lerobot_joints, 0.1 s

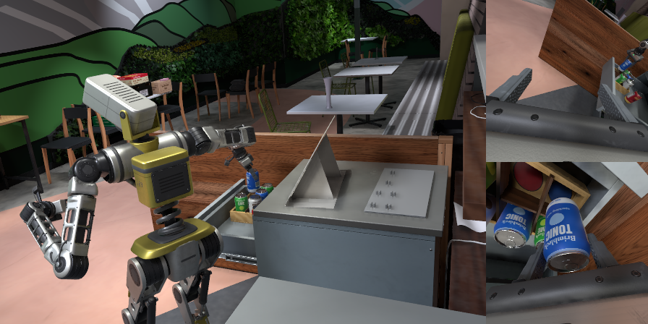R joints 40 76 -58 60 64 -73 100, 332 -695 174, -15 -38 -91, 93 -37 0, 65. L joints -26 24 32 134 92 -70 144, 337 230 321, 60 -73 -33, -69 -68 25, 110. Torso joints 369. Base. Camera -1377 616 950, 77 -56 -31, -61 -78 -10
{"right_j1.pos": 40.4, "right_j2.pos": 76.4, "right_j3.pos": -58.3, "right_j4.pos": 60.0, "right_j5.pos": 64.3, "right_j6.pos": -72.7, "right_j7.pos": 100.2, "right_grip.pos": 59, "left_j1.pos": -26.0, "left_j2.pos": 24.1, "left_j3.pos": 31.7, "left_j4.pos": 134.3, "left_j5.pos": 92.3, "left_j6.pos": -69.5, "left_j7.pos": 144.5, "left_grip.pos": 100, "t1.pos": 369.0, "forward.pos": 0.0, "left.pos": 0.0, "turn_left.pos": 0.0}

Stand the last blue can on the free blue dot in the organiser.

{"right_j1.pos": 42.3, "right_j2.pos": 76.2, "right_j3.pos": -61.7, "right_j4.pos": 59.5, "right_j5.pos": 64.9, "right_j6.pos": -71.7, "right_j7.pos": 100.8, "right_grip.pos": 50, "left_j1.pos": -26.1, "left_j2.pos": 24.0, "left_j3.pos": 31.8, "left_j4.pos": 134.3, "left_j5.pos": 92.4, "left_j6.pos": -69.5, "left_j7.pos": 144.2, "left_grip.pos": 100, "t1.pos": 369.6, "forward.pos": -0.1, "left.pos": 0.0, "turn_left.pos": 0.0}
